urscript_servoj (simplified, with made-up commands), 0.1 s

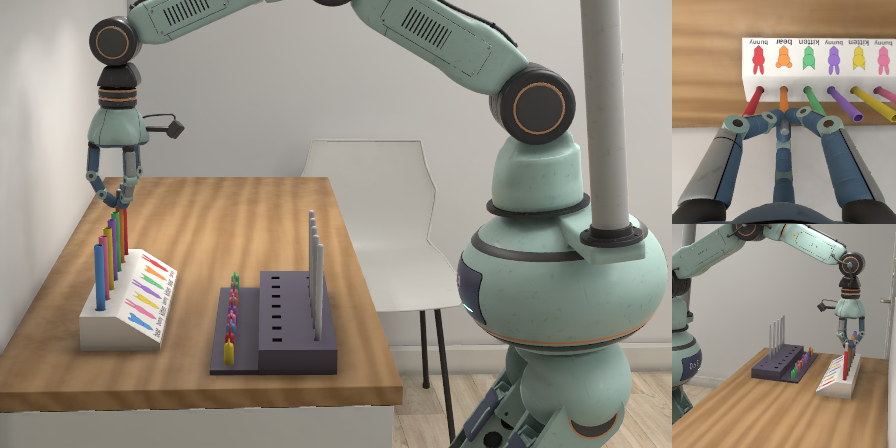R joints 3 45 62 1 65 -63, 625 -30 157, 1 1 -100, 51 86 1, 2, tips 0 -8 146, 8 5 146, -9 5 145. Torso joints 276. Base. Camera 429 1638 558, -9 -96 -26, -100 9 2
servoj([0.0516, 0.7825, 1.0850, 0.0189, 1.1275, -1.0982])
rq_move(251)
set_thumb([0.000, -0.008, 0.146])
set_index([0.008, 0.005, 0.146])
set_middle([-0.009, 0.005, 0.145])
set_torso([0.276])
set_base([0.000, 0.000, 0.0000])

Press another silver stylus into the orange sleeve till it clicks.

servoj([0.0515, 0.7880, 1.0777, 0.0185, 1.1367, -1.0972])
rq_move(255)
set_thumb([0.000, -0.007, 0.145])
set_index([0.006, 0.003, 0.144])
set_middle([-0.007, 0.003, 0.144])
